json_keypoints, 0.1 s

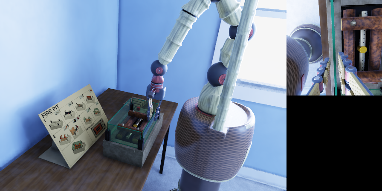R 310 142 195, 1 1 -100, 99 15 1, 18. Base. Camera -61 1086 793, 38 -82 -43, -89 -45 8
{"arm": {"points": [308.3, 141.0, 314.6, 290.8, 139.0, 194.4, 328.3, 144.6, 194.8]}, "base": [0.0, 0.0, 0.000]}

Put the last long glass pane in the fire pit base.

{"arm": {"points": [308.8, 141.6, 327.0, 291.1, 139.4, 206.8, 328.7, 145.0, 207.2]}}
